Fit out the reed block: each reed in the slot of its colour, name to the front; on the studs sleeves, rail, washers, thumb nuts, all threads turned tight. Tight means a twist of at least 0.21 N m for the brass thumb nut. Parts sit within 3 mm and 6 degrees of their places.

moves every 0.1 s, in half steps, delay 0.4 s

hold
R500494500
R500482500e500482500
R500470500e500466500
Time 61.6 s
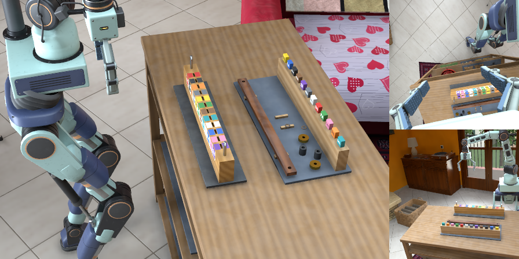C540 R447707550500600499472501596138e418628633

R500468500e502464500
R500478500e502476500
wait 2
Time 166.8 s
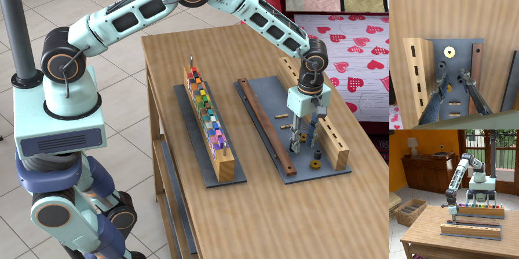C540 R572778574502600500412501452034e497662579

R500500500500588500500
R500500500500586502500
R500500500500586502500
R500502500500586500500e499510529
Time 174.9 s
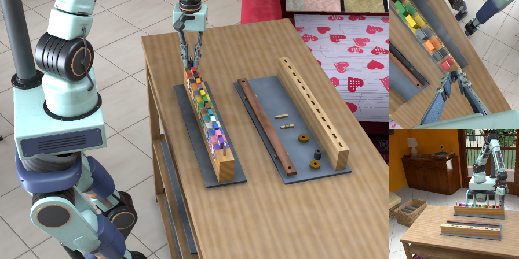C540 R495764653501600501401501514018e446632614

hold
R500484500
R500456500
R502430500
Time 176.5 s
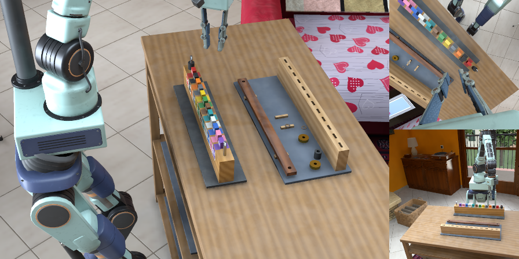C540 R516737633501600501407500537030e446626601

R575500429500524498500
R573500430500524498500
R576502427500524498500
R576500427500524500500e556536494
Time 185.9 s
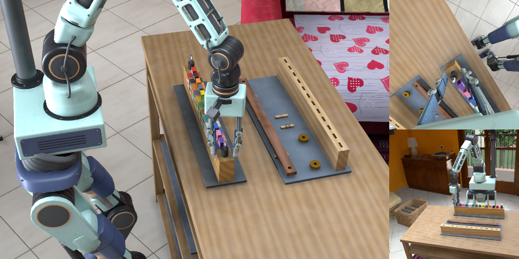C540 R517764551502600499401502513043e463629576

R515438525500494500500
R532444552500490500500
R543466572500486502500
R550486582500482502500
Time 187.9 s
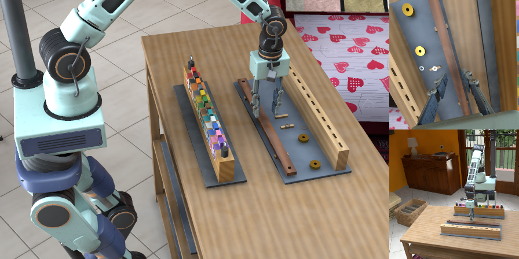C540 R549775605501600500403501477044e481647599

R500514500
R500526500
R500528500
R500522500
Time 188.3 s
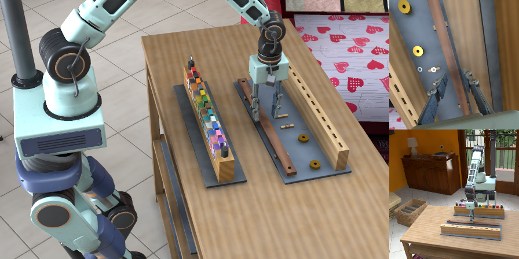C540 R549776605501600500403501477044e482649599

R500514498
hold
hold
hold
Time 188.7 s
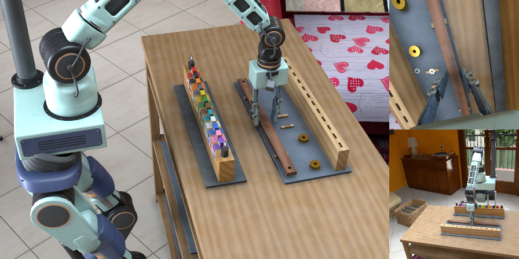C540 R549782605501600500403501477044e485652599

R500500502500498500460
R500500500500498500460
R500500500500500500460
R500500500500500500467
hold
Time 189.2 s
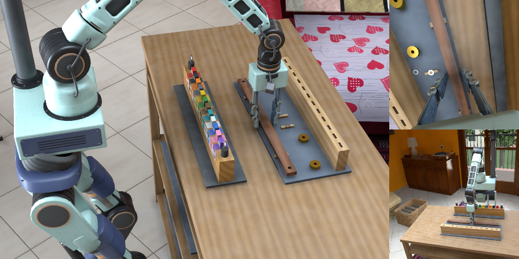C540 R549782604501600500403501477044e485652599

hold
hold
hold
R500492500
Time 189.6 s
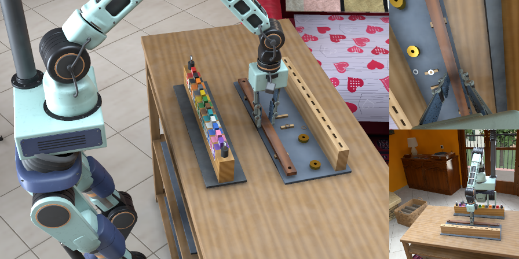C540 R549782605501600500403501476027e485652599

R500480500
R498452500
R494428500
R489410499
R481408499
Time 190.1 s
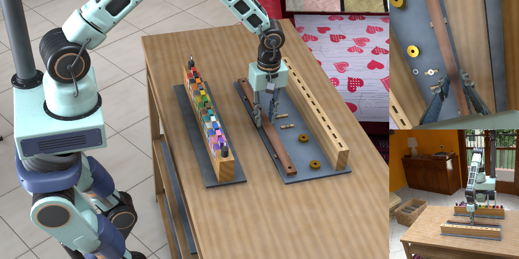C540 R549781605501600500403501476027e484651599

R467412498
R452418498e436448492
R433436496
R418456496
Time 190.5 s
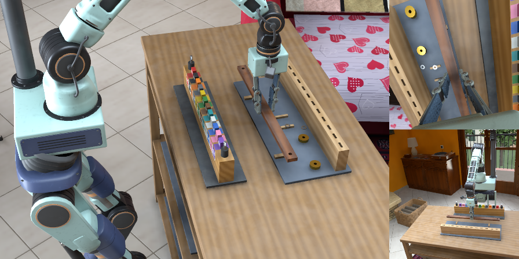C540 R547765604502600500403502476027e475641596

R408478495
R403492494
R404504496
R410510496
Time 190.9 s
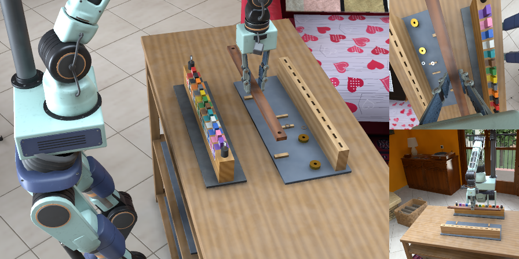C540 R535749604502600500403502476027e459629593

R433514496
R458516498
R481512499
R494504500
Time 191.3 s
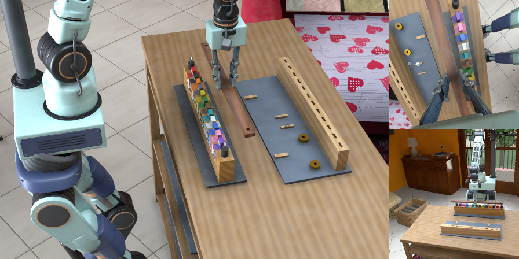C540 R517748603502600500403502476027e448623588

R500500500
hold
hold
hold
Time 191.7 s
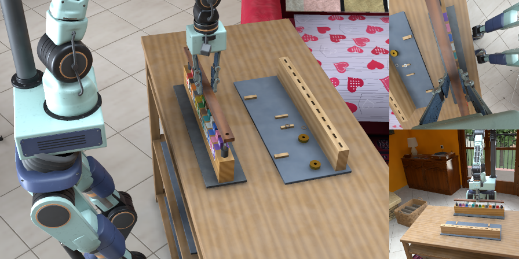C540 R506751602502600500403502476027e443621586

R500504500500504500500
R500506500500506500500
R500508500
R500506500
R500506500
R500504500
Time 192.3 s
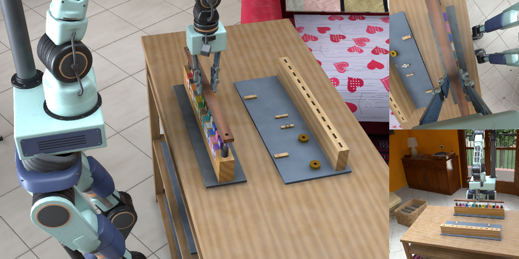C540 R506751602501600500403501477027e443622587

R500506500
R500508500
R500508500
R500506500
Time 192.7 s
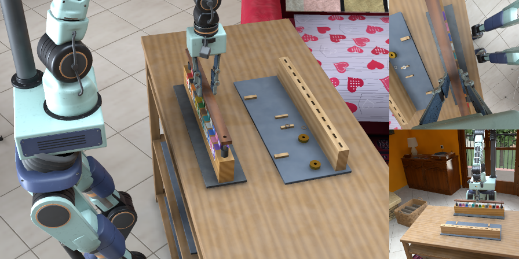C540 R506753602501600500402501479027e444622587

R500504500
hold
hold
R500508500
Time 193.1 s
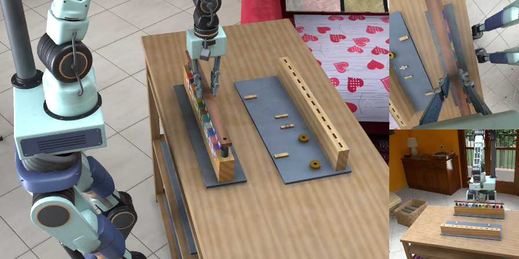C540 R506755602501600500402501479027e445622588

R500518500
R500522500
R500520500
hold
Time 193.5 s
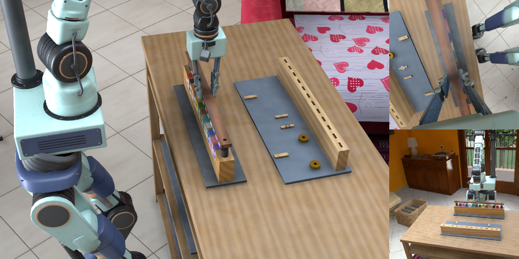C540 R506756602501600500402501479027e446623588

hold
hold
R500502500500502500510
R500502500500502500508
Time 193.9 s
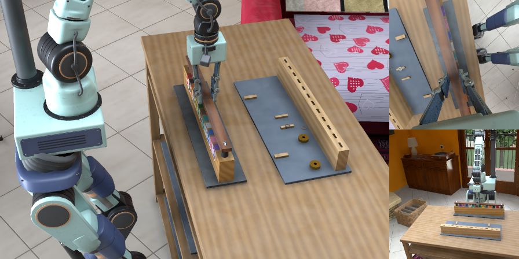C540 R506760602501600500402501478027e449624590

R500502500500500500500
hold
R500490498
R500470500
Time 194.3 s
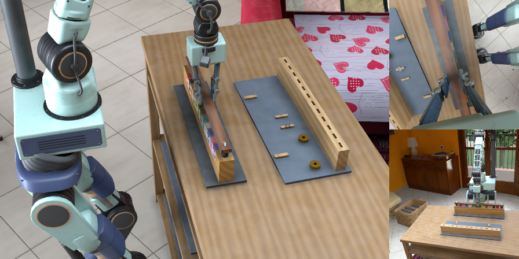C540 R506760602501600500402501479027e449624590

R500464500500518500500
R500480500500552500500
R500496500500578500500
R502500501500588500500
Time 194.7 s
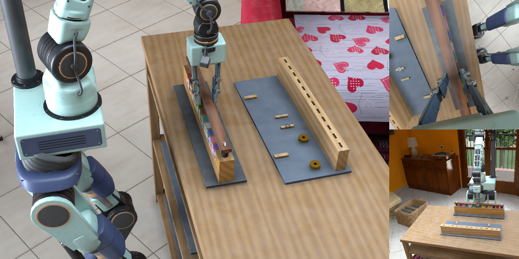C540 R506759602501600500402501479035e449624589

R509494502500576500500e501504518
R527486499500546500500e506506517
R548482500500528502500
R568486499500528502500
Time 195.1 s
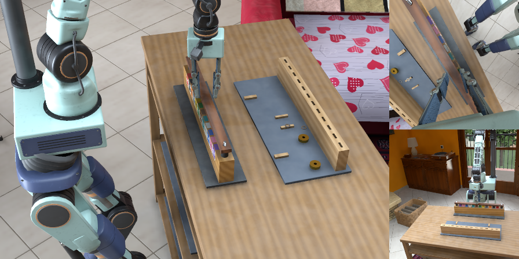C540 R506755602502600500402502522035e445622589

R579494501500532500500
R582498500500534498500
R582498500500536498500
R581500500500534500500
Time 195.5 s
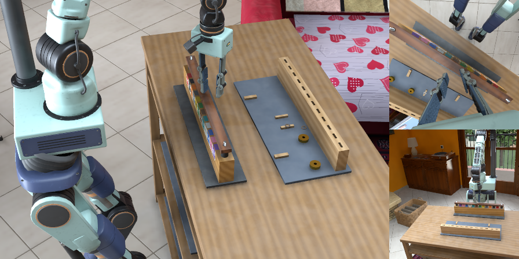C540 R514751602501600500416501554035e449625593

R582500500502534500500
R582502500501534498500
R582506500500536498500
R581516500500534498500e555554523
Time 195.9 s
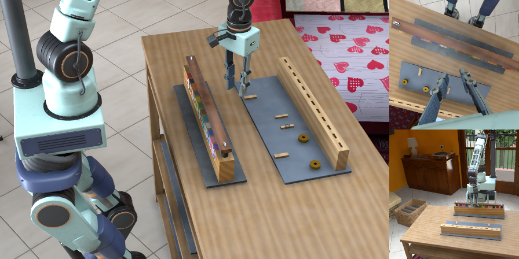C540 R529751602501600499430501572035e458630598

R576534499501532498500
R568558501501528498500
R556578500500522498500
R535592501500516498500
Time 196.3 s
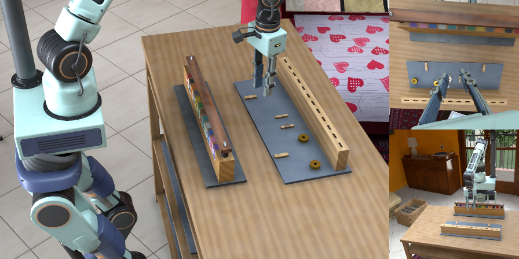C540 R548751602500600500452501588035e470639602

R518586499
R508566500501502498500
R502542500
R500518500
